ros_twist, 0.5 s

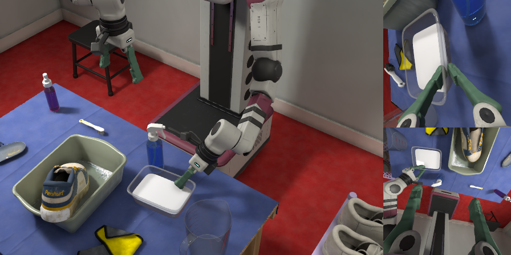R 523 74 407, 0 0 -100, 0 -100 0, 100. L 498 236 56, 47 -38 -80, -88 -25 -40, 3. Camera 1158 787 1075, -58 -45 -68, -60 80 -1

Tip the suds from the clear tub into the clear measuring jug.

right_twist: {linear: {x: 0.000, y: 0.000, z: 0.000}, angular: {x: 0.00, y: 0.00, z: 0.00}}
right_gripper: {position: 0.100}
left_twist: {linear: {x: 0.003, y: 0.008, z: 0.182}, angular: {x: 0.00, y: 0.00, z: 0.04}}
left_gripper: {position: 0.000}
